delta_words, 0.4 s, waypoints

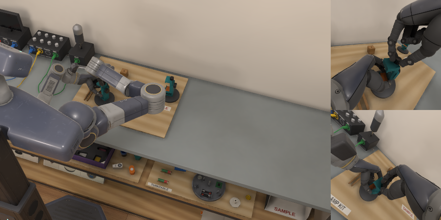R -253 1292 1203, -1 100 0, 12 0 99, 10, tips 16 34 124, 24 58 125, 7 61 126, -10 43 56, -22 42 51. L -259 1373 1208, 63 61 -48, -60 0 -80, 28, tips 15 -26 124, 24 -68 125, 6 -70 125, -10 -43 56, -22 -42 50. Base. Camera 2255, 2 78 63, 100 -3 0

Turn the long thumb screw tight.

R right 2 away 1 cw 47 tipright 1 close 10t500513496i498493497m499492497r500499500l501499501 L left 2 down 2 away 1 tipaway 0 close 15t498480494i498511497m500510496r500500500l501501501 B500500500
